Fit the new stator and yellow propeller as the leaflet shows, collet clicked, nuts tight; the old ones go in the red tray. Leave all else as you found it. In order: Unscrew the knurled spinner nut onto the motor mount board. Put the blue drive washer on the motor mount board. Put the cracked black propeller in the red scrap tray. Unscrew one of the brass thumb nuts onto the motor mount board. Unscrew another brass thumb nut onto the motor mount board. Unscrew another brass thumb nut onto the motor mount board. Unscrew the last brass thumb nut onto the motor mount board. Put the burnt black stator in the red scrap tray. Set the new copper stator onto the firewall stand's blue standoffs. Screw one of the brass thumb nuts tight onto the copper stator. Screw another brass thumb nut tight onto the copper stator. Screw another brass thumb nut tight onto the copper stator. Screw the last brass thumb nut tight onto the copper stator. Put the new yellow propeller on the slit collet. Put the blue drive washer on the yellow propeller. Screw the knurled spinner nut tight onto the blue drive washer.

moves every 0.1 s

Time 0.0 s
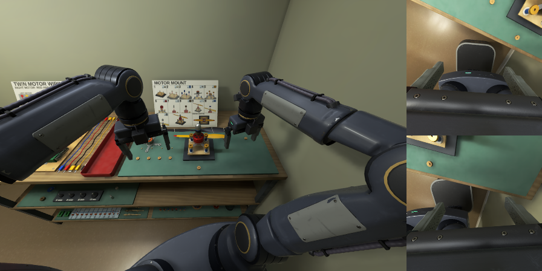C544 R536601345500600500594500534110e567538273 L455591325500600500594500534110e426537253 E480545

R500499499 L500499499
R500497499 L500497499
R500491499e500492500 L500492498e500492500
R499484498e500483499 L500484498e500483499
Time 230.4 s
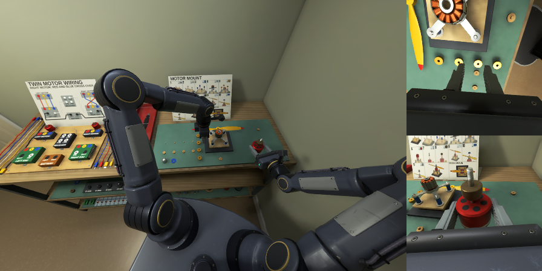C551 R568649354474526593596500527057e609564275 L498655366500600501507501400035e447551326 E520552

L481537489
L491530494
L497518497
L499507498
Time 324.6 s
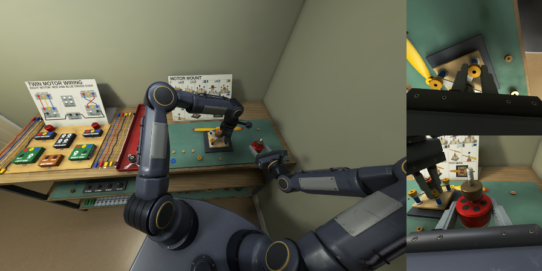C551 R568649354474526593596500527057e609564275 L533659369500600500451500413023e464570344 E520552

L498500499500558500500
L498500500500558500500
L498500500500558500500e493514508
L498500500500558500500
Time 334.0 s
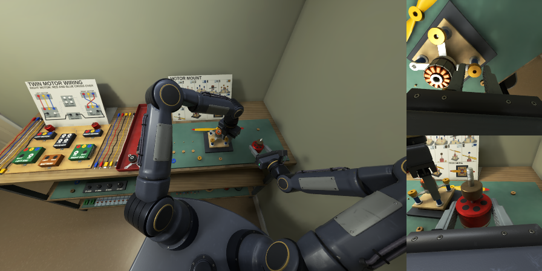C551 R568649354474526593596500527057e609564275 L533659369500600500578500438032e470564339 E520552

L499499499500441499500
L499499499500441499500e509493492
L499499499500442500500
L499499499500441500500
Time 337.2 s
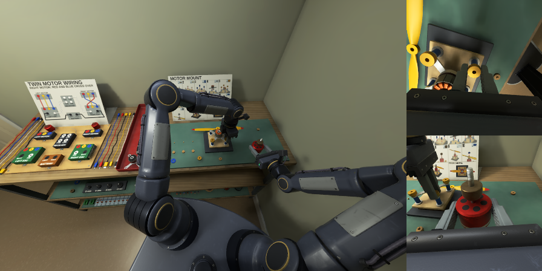C551 R568649354474526593596500527057e609563275 L533659369500600500516500401023e467567342 E520552

L497500499500558501500
L497500499500558501500
L498500499500559501500
L498500500500559500500
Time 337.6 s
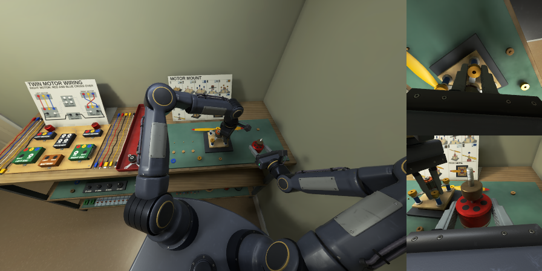C551 R568649354474526593596500527057e609564275 L533659369500600500433500426023e463572345 E520552

L498500500500558500500e493515509
L498500500500560500500
L499500498501560500500
L499500498501561500500e495514507
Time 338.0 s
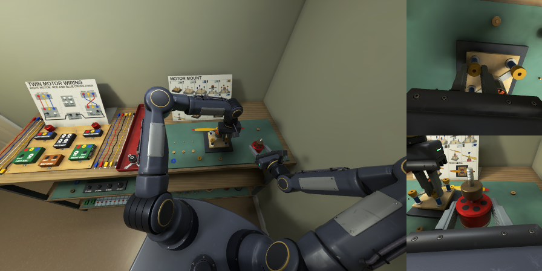C552 R568649354474526593596500527057e609564275 L533659370500600500400500494023e460578348 E520552

L498500498500556501500
L498500499500535501500
L498500499500513500500
L498500499
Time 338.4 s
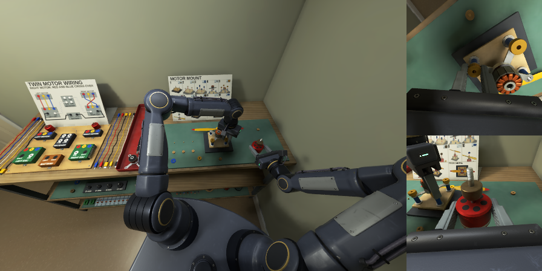C551 R568649354474526593596500527057e609564275 L533659369500600500416500555023e459581350 E520552

hold
L498500499500500500512
hold
hold
hold
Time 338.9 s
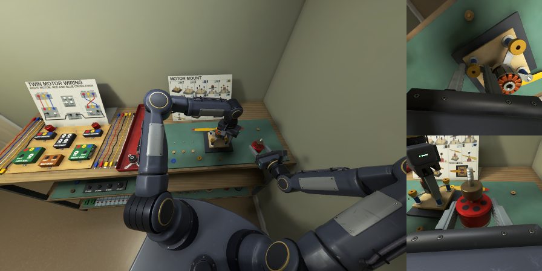C551 R568649354474526593596500527057e609564275 L532660369500600500417500555035e459581350 E520552

L500497499
L500489499500498500500
L499479498500493500500
L495475496500484500500
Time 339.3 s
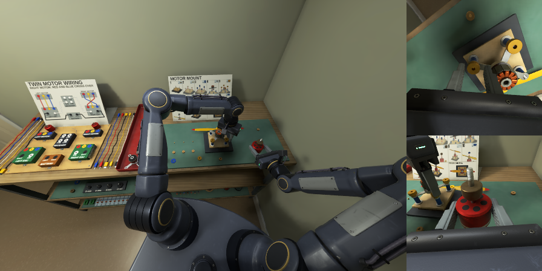C551 R568649354474526593596500527057e609564275 L532655369500600500414500551035e458578349 E520552

L490476494500476500500
L484479491500472500500e486484490
L479485488500471500500
L470491484500465500500
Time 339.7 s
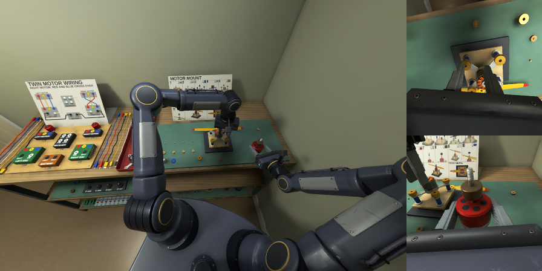C551 R568649354474526593596500527057e609564275 L526646366500600500401500513035e452570344 E520552

L463496481500458500500
L460501478500454500500
L460506478499453500500
L464511480499456500500
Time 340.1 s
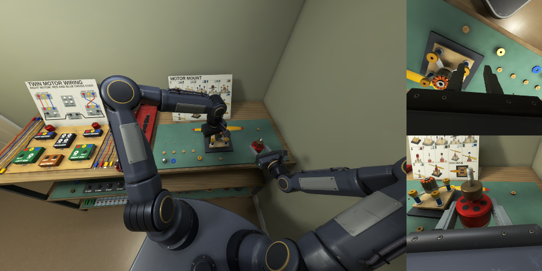C551 R568649354474526593596500527057e609564275 L510647357500600500414500449035e441558333 E520552

L467515482500458500500
L473520485500461500500e491492487
L478525488500463500500e495498495
L483530491500463500500
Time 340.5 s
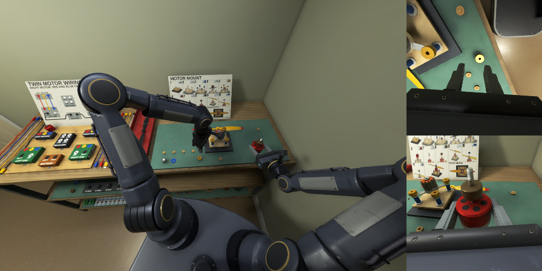C551 R568649354474526593596500527057e609564275 L499654351500600500452500412035e437554326 E520552

L488532493500463500500
L494528496500470500500
L498520498500478500500
L499511498500488500500
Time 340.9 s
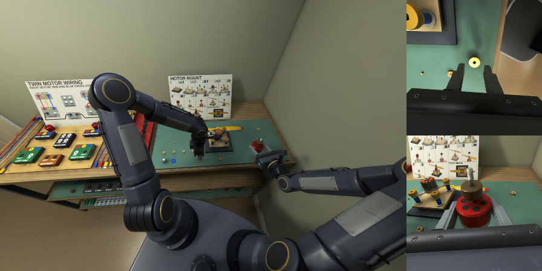C551 R568648354474526593596500527057e609564275 L494668349500600500504500400035e440556329 E520552

L499502499500497500500
hold
L500499499500500500500
hold
L500501499
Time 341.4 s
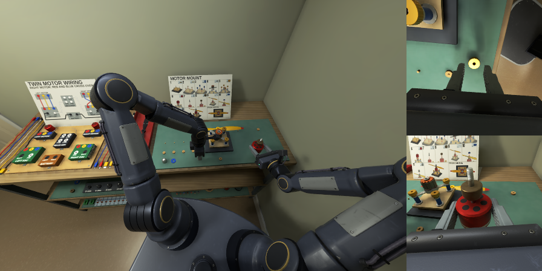C551 R568648354474526593596500527057e609564275 L494669349500600500507500400035e441556330 E520552

L500508499
L500515499
L500517500
L500515499
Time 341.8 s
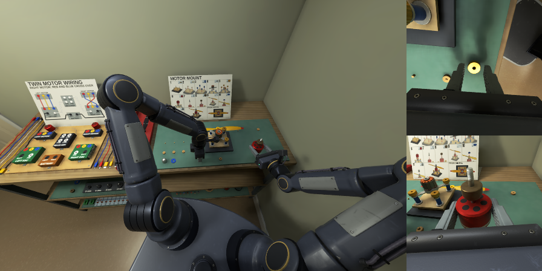C551 R568648354474526593596500527057e609564275 L494674349500600500507500400035e443559333 E520552

L500509499
hold
hold
L499499499500500500466
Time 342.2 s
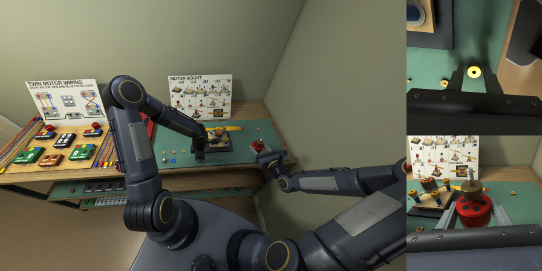C551 R568648354474526593596500527057e609563275 L494677349500600500507500400035e444560335 E520552

hold
hold
hold
hold
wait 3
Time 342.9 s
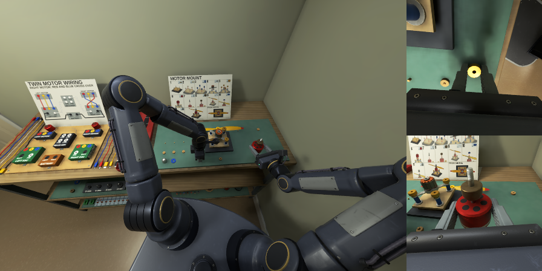C551 R568648354474526593596500527057e609564275 L494677349500600500507500400023e444560335 E520552

L500490499
L500481500500498500500
L500479500500488500500
L500482500500476500500
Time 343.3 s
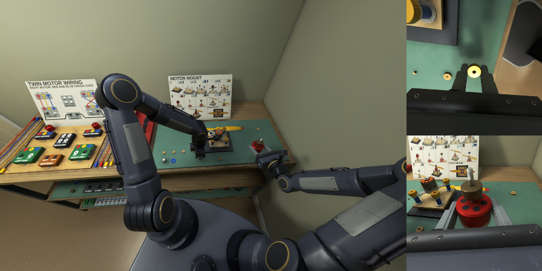C551 R568648354474526593596500527057e609564275 L494671349500600500515500401023e442556331 E520552

L501479503500463500500e500488487
L502474505500453500500e501486485
L504473508500448500500
L506474513500446500500
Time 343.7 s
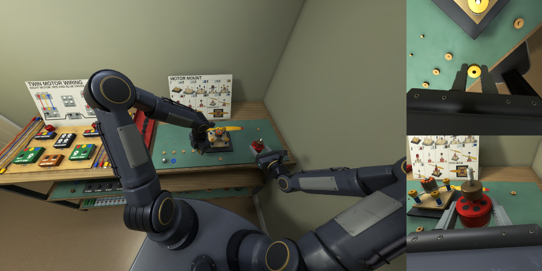C551 R568649354474526593596500527057e609564275 L495662351500600500566500424023e443550324 E520552

L507477517500446500500
L508480519500446500500
L510484522500446500500
L511487523501447500500e514502505
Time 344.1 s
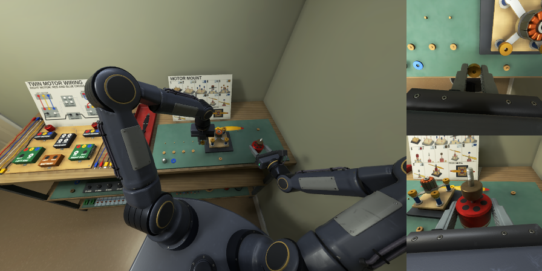C551 R568649354474526593596500527057e609564275 L499652361500600499600500508023e449548322 E520552

L511490525501446500500
L510493525500446499500
L511494526500446499500
L511496527501446500500
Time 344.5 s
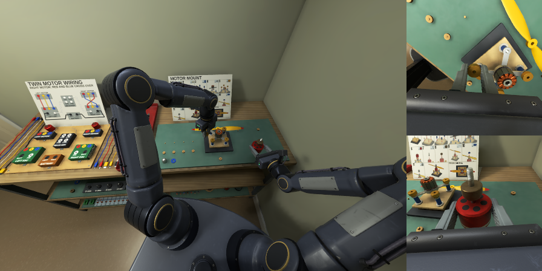C551 R568648354474526593596500527057e609564275 L505648372500600499561500579023e457549325 E520552

L511498526501447500500
L511499525500448500500
L510499521500455500500
L508499517501464500500e515509509
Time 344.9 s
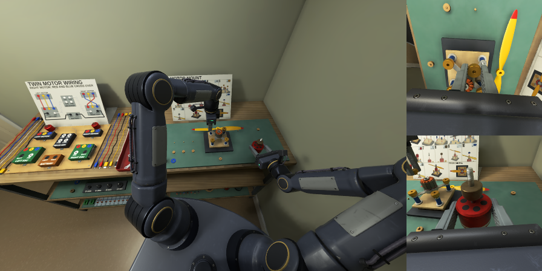C551 R568648354474526593596500527057e609563275 L509648382500600499497501600023e467552328 E520552

L505501513501480500500
L503502509500492500500
L501501504
hold
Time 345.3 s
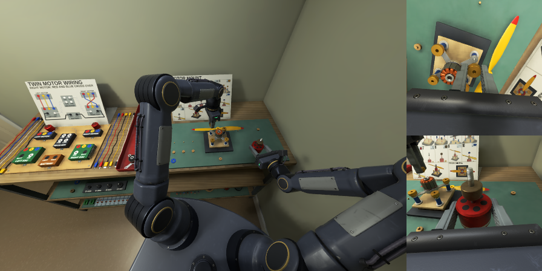C551 R568649354474526593596500527057e609564275 L511649388500600500470500595023e470555331 E520552

hold
hold
L500507499
L500515499
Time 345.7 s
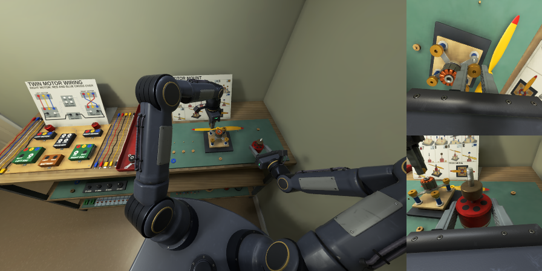C551 R568649354474526593596500527057e609564275 L512651388500600500470500596023e470556331 E520552

L499518499
L499516499
L499513499
L499508499
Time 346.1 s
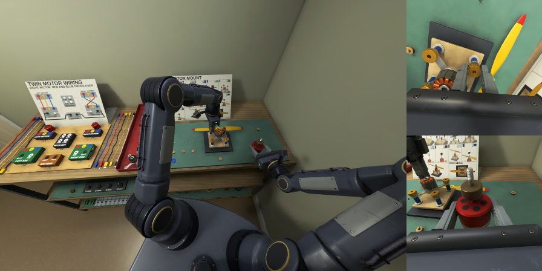C551 R568649354474526593596500527057e609564275 L512657388500600500470500596023e471558334 E520552

L499504499
hold
hold
L499500499500525500500
L499500499500550500500
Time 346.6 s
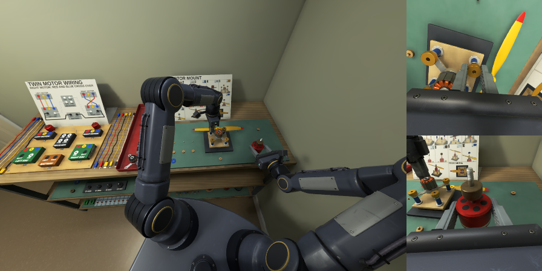C551 R568649354474526593596500527057e609564275 L511658388500600500484500599023e471559334 E520552

L499500498500559500500
L499500498500558500500
L499500498500559500500e485509510
L499500498500559500500
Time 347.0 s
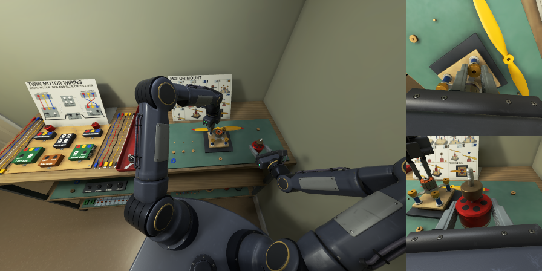C551 R568649354474526593596500527057e609564275 L511658388500600500558500581023e464561337 E520552

L499500498500560500500
L499500498500558500500
L499500498500559500500
L499500498500558500500e488512509
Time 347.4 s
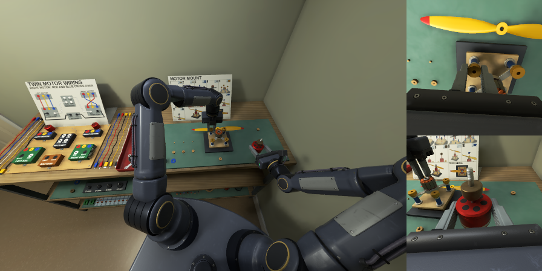C552 R568649354474526593596500527057e609564275 L511658388500600500600500493023e459564340 E520552

L499500498500559500500
L499500498500559500500
L499500498500558500500
L498500498500558500500
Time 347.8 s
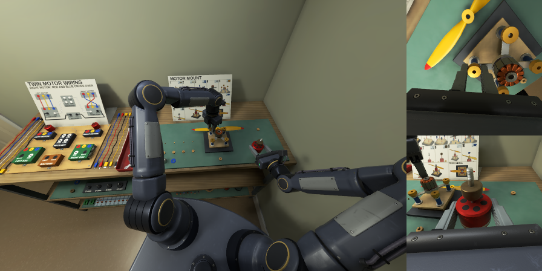C552 R568649354474526593596500527057e609564275 L512658388500600500556500417023e454568343 E520552

L498500498500558501500e491513508
L498501498500560501500
L498500499500558500500
L498500499500560500500
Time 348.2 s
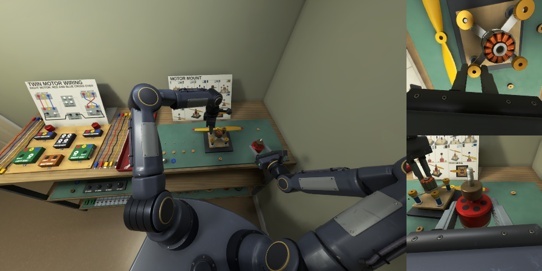C551 R568649354474526593596500527057e609564275 L512659388500600500471500404023e450573345 E520552

L498500499500559500500e493513506
L499500499500558500500
L499500499501558500500
L499501499501558500500e494514506
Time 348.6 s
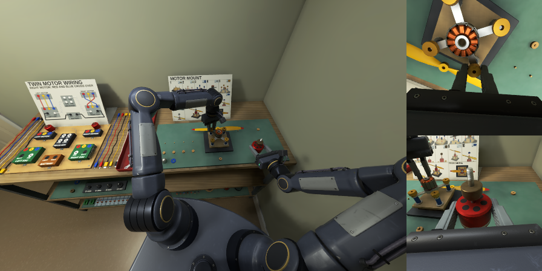C551 R568649354474526593596500527057e609564275 L512658388500600500407500463023e447578347 E520552

L499501499500558500500
L499500499500554500500
L499500499500533500500
L499500499500512500500
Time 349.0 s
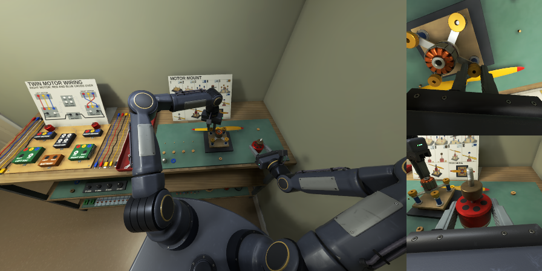C551 R568648354474526593596500527057e609563275 L512658388500600500406500534023e445581349 E520552

hold
hold
L499501499500500500510
L499501499500500500508
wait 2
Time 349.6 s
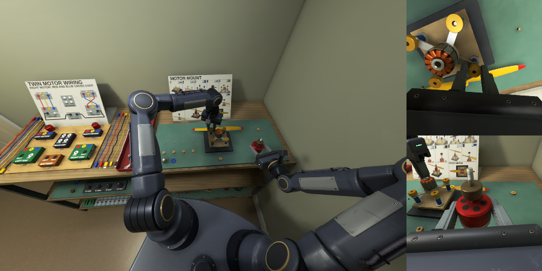C551 R568648354474526593596500527057e609563275 L512658388500600500407500536024e445582349 E520552

hold
hold
L500498499500487500500
L500498499500463500500e504496499
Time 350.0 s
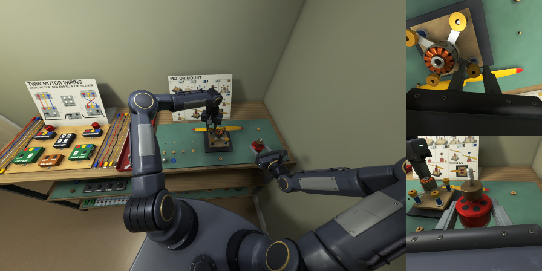C551 R568648354474526593596500527057e609563275 L511659388500600500402500521031e446581349 E520552

L500499499500447500500
L500499499500442500500
L500499499500441500500e507490497
L500499499500442500500
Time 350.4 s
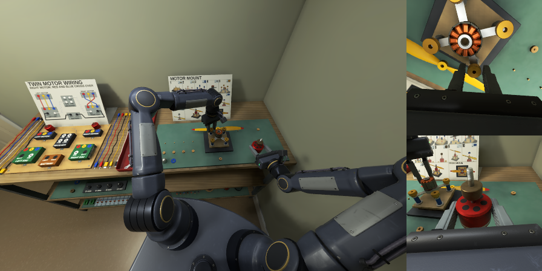C551 R568649354474526593596500527057e609564275 L512659388500600500421500438031e448577347 E520552

L499499499500441500500
L499499499500440500500e508492496
L500499498500441500500
L500499499500442500500
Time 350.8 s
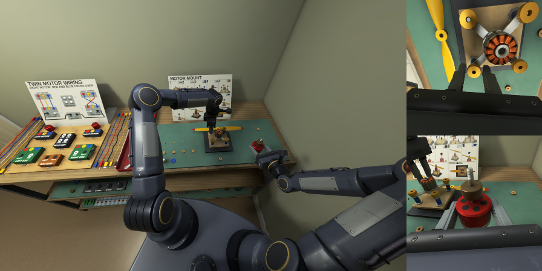C551 R568649354474526593596500527057e609564275 L512659388500600500500500400031e451573345 E520552

L499499499500441500500
L499499499500442500500e509493496
L500499499500442500500
L499499499500441500500
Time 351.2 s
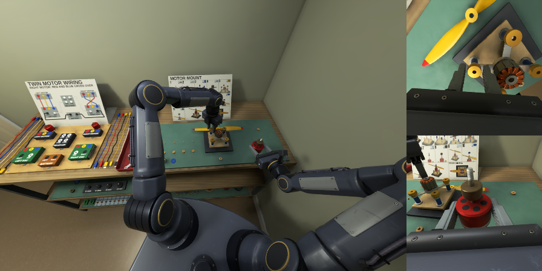C551 R568648354474526593596500527057e609563275 L511659388500600500571500430031e455568343 E520552

L499499499500442500500
L500499499500442500500e510493496
L500499499500440500500
L499499499500442500500
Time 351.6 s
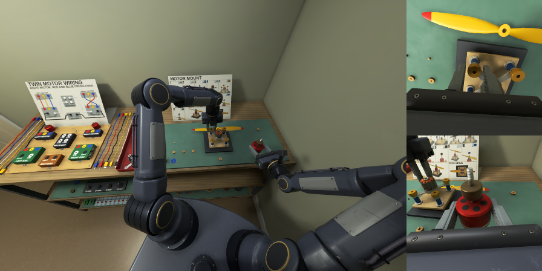C551 R568649354474526593596500527057e609564275 L511659388500600500597500523031e460564340 E520552

L499499499500442500500
L500499499501443500500e511495495
L500499499501442500500
L499500499500442499500
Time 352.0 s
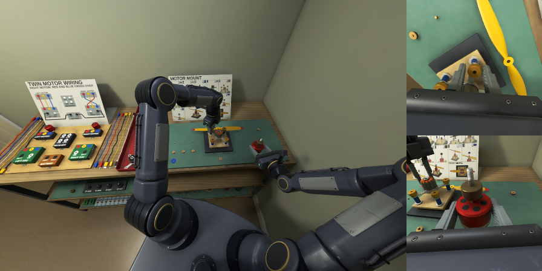C551 R568649354474526593596500527057e609564275 L511659388500600500543500590031e465561337 E520552

L499499499500441499500
L499499499500442500500
L500499499500454500469
L500499499500478500500
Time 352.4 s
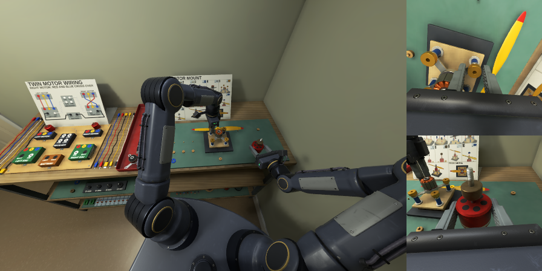C551 R568649354474526593596500527057e609564275 L512659388500600500472500596030e471558334 E520552

hold
L499500499500500500500
hold
hold
L499500499500513500500
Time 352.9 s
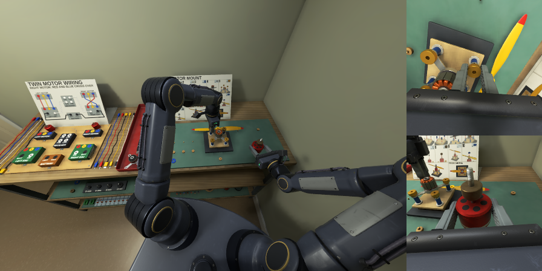C551 R568649354474526593596500527057e609564275 L511659388500600500471500596023e472558334 E520552

L499500499500537500500e489505507
L499500499500554500500
L499500499500559500500
L499500499500559500500
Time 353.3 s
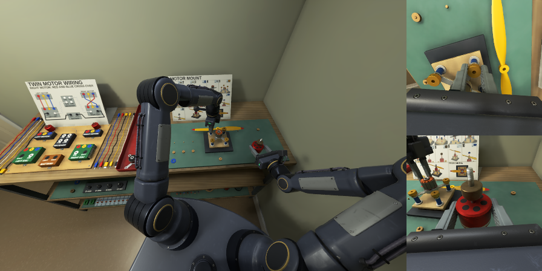C551 R568649354474526593596500527057e609564275 L511659388500600500540500592023e467560337 E520552

L499500498500559500500e486509508
L499500498500559500500
L499500498500558500500
L499500498500559500500
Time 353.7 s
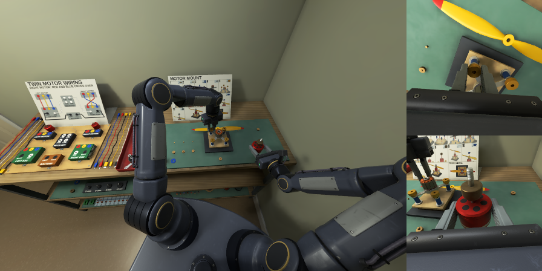C552 R568649354474526593596500527057e609564275 L511659388500600500596500527023e461563339 E520552

L499500498500560500500e487511508
L499500498500558500500
L499500498500558500500
L499500498500559500500
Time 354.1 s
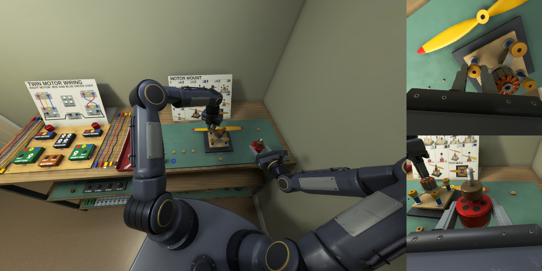C552 R568648354474526593596500527057e609563274 L512659388500600500581500442023e456567342 E520552

L499500498500559500500
L499500498500559500500e490513508
L499500498500559500500
L499500498500559500500
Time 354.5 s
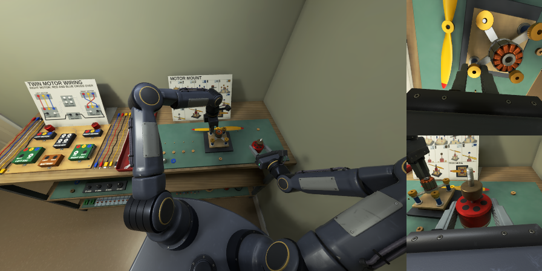C552 R568649354474526593596500527057e609564274 L512659388500600500505500400023e452572345 E520552

L499500498500559500500
L499500499500560500500e492514507
L499500499500559500500
L499500499500558500500
